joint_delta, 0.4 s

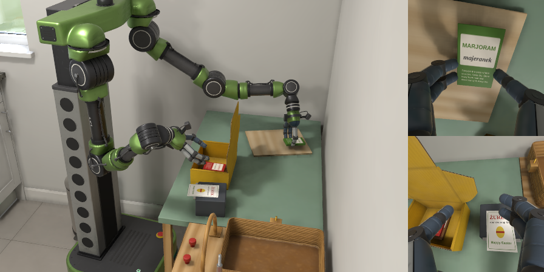R joints 22 -4 139 74 -103 70, 492 -185 1017, 77 34 -54, 34 -94 -10, 70, tips 0 -44 145, 12 43 147, -12 43 147. L joints 14 49 46 39 -85 103, 748 315 846, 0 0 -100, 45 -89 0, 52, tips 0 35 145, 12 -34 147, -12 -35 146. Torso joints 555. Base. Camera 954 -1569 1905, -27 83 -49, 95 32 1

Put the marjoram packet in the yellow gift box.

R500500500500500499499i500500500m500500500 L500502537499468525485t500487498i500511499m500510499 B500500500
